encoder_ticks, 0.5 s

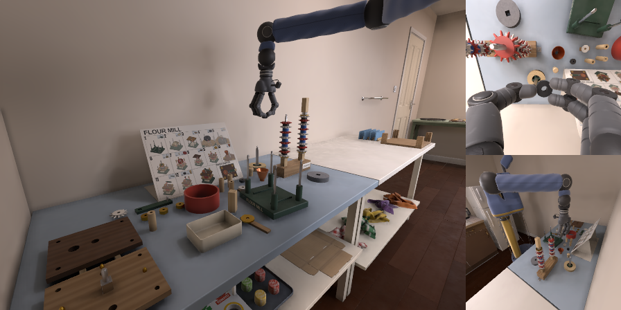R joints 78 115 -84 93 -84 4 44, 248 -972 297, 0 0 -100, 91 40 0, 19, tips 0 -22 159, 15 19 161, -15 19 160. Torso joints 797. Base. Camera 608 9 376, -19 -95 -25, -98 20 -1
2931,3356,1091,3102,1093,2099,2553,19,0,-22,159,15,19,161,-15,19,160,797,0,0,2048

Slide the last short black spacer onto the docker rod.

2847,3461,1139,3173,1117,2161,2603,4,0,-21,158,15,16,159,-15,18,159,798,0,0,2048
